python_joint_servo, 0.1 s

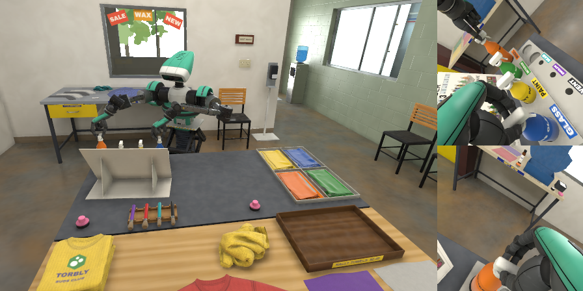R joints 93 20 -66 60 35 -101 91, 694 -204 231, 15 6 -99, 49 -87 2, 12, tips 15 34 123, 24 62 125, 6 61 124, -10 43 56, -22 42 51. L joints 90 47 -72 102 86 -65 -12, 540 90 199, 13 7 -99, -46 89 0, 12, tips 18 -34 123, 24 -62 125, 7 -61 124, -10 -43 56, -22 -42 51. Torso joints 243. Base. Camera 1805 821 806, -88 -25 -41, -29 96 4
right.servo_j([1.618, 0.358, -1.148, 1.053, 0.609, -1.755, 1.580])
right.gripper.move(0.012)
right.move_thumb(0.015, 0.034, 0.123)
right.move_index(0.024, 0.062, 0.125)
right.move_middle(0.006, 0.061, 0.124)
right.move_ring(-0.010, 0.043, 0.056)
right.move_little(-0.022, 0.042, 0.051)
left.servo_j([1.570, 0.825, -1.264, 1.779, 1.499, -1.135, -0.202])
left.gripper.move(0.012)
left.move_thumb(0.018, -0.034, 0.123)
left.move_index(0.024, -0.062, 0.125)
left.move_middle(0.007, -0.061, 0.124)
left.move_ring(-0.010, -0.043, 0.056)
left.move_little(-0.022, -0.042, 0.051)
torso.move(0.243)
base.move(0.000, 0.000, 0.000)

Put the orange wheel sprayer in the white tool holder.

right.servo_j([1.618, 0.359, -1.148, 1.057, 0.609, -1.757, 1.581])
right.gripper.move(0.000)
right.move_thumb(0.017, 0.061, 0.111)
right.move_index(0.021, 0.049, 0.120)
right.move_middle(0.005, 0.045, 0.117)
right.move_ring(-0.010, 0.044, 0.055)
right.move_little(-0.021, 0.042, 0.051)
left.servo_j([1.557, 0.827, -1.268, 1.782, 1.488, -1.122, -0.203])
left.gripper.move(0.000)
left.move_thumb(0.020, -0.062, 0.110)
left.move_index(0.022, -0.048, 0.119)
left.move_middle(0.006, -0.048, 0.117)
left.move_ring(-0.010, -0.044, 0.055)
